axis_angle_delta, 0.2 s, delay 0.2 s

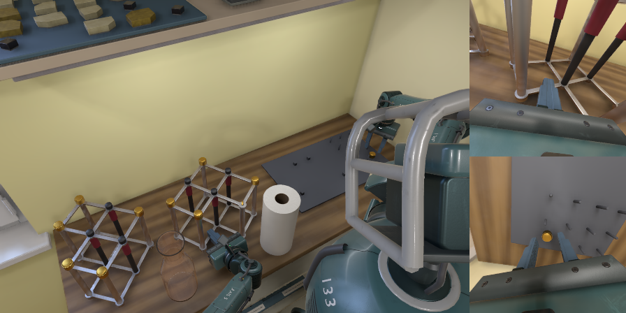R 166 -762 65, 0 1 -100, 100 -10 0, 39. L 494 -144 26, 88 -39 -29, -40 -91 1, 0. Base. Camera 123 308 906, 38 -62 -69, -85 -52 -1

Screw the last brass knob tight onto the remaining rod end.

right position: -0.2 -0.6 -0.3; rotation: -0.08 0.13 0.99 2.0
left position: 0.0 0.2 -0.9; rotation: 0.46 0.88 0.10 1.5
